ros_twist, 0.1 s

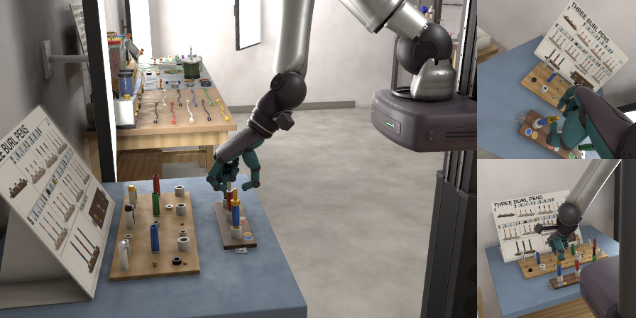R 492 128 114, 0 0 -100, 100 8 0, 16, tips 17 25 107, 17 69 108, 7 44 73, -10 41 64, -21 38 58. Base. Camera 542 1093 514, -6 -95 -32, -100 7 -1

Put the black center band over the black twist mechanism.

twist: {linear: {x: 0.000, y: 0.000, z: 0.000}, angular: {x: 0.00, y: 0.00, z: 0.00}}
gripper: {position: 0.017}
thumb: {thumb_x: 0.000, thumb_y: 0.000, thumb_z: 0.000}
index: {index_x: 0.000, index_y: 0.000, index_z: 0.000}
middle: {middle_x: 0.000, middle_y: 0.000, middle_z: 0.000}
ring: {ring_x: 0.000, ring_y: -0.010, ring_z: 0.010}
little: {little_x: -0.005, little_y: 0.010, little_z: 0.011}
cmd_vel: {linear: {x: 0.000, y: 0.000}, angular: {z: 0.00}}
